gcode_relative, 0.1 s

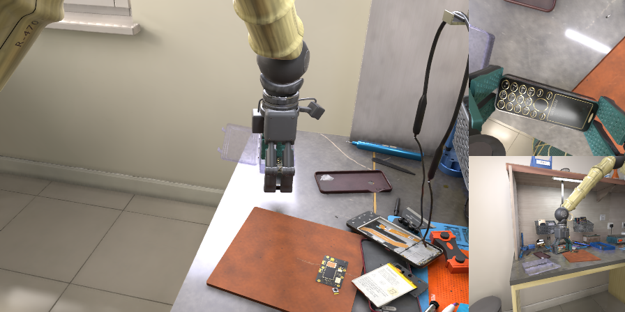R 667 -432 69, -1 0 -100, -88 -48 1, 104. Camera -14 -713 563, 74 41 -53, 48 -88 0

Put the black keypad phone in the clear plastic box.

G91 G1 X23.9 Y10.7 Z0.0 A-0.2 B-0.1 C-0.6 S100.0
